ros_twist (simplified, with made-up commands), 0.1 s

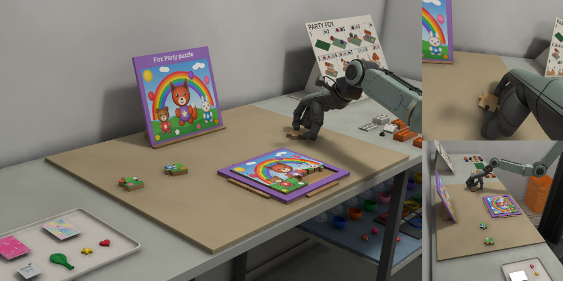R 582 -424 17, 29 19 -94, 54 -84 0, 30, tips 22 22 129, 22 90 131, 8 52 89, -13 49 80. Base. Camera 324 1197 585, 29 -89 -35, -94 -33 6

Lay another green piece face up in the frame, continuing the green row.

twist: {linear: {x: 0.005, y: 0.004, z: -0.006}, angular: {x: 0.36, y: -0.59, z: -0.08}}
gripper: {position: 0.030}
thumb: {thumb_x: 0.000, thumb_y: 0.000, thumb_z: 0.000}
index: {index_x: 0.000, index_y: 0.000, index_z: 0.000}
middle: {middle_x: 0.000, middle_y: 0.000, middle_z: 0.000}
ring: {ring_x: 0.000, ring_y: 0.000, ring_z: 0.000}
cmd_vel: {linear: {x: 0.000, y: 0.000}, angular: {z: 0.00}}
